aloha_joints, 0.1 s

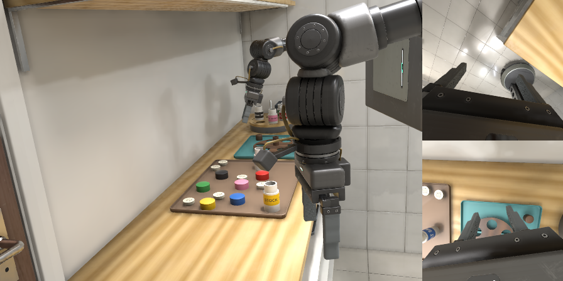R joints 107 76 -110 108 -69 -9 124, 496 -523 134, 34 -3 -94, -6 -100 0, 58. L joints 131 59 -142 93 -74 19 117, 479 540 182, 0 0 -100, 0 -100 0, 110. Torso joints 760. Base. Camera 629 1113 504, 1 -96 -27, -99 2 -10
[2.282, 1.026, -2.479, 1.615, -1.284, 0.333, 2.046, 1.00, 1.873, 1.319, -1.925, 1.880, -1.203, -0.153, 2.169, 0.53, 0.760, 0.000, 0.000, 0.000]

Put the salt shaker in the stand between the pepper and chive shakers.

[2.282, 1.026, -2.479, 1.614, -1.283, 0.333, 2.045, 1.00, 1.834, 1.244, -1.897, 1.993, -1.195, -0.178, 2.259, 0.53, 0.760, 0.000, 0.000, 0.000]
